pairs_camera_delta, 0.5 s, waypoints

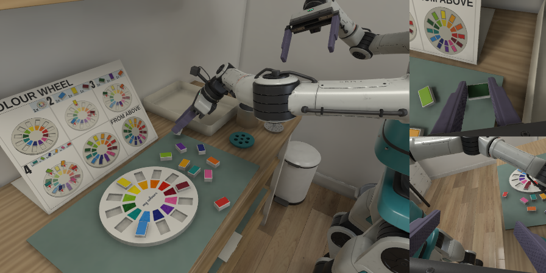R 305 -254 781, -29 89 -36, -76 2 65, 128. L -95 -38 914, -64 55 53, 17 -57 81, 37. Base. Camera 576, 4 -81 -58

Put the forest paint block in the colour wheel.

R: position x=+0 y=+0 z=+0 | L: position x=-70 y=+89 z=-149 rotation rx=-0.8 ry=+21.8 rz=+15.6 grip=-10
